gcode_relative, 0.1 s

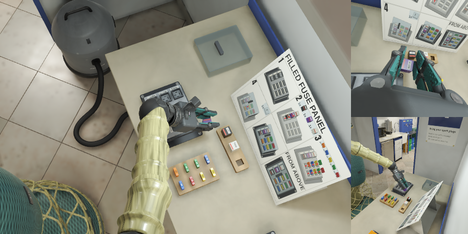R 809 -56 135, 73 -23 -65, -30 -95 0, 27. Camera 495 -358 1297, 18 29 -94, 88 -47 2

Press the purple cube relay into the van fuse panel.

G91 G1 X-2.4 Y6.3 Z0.0 A0.2 B0.1 C4.0 S0.9
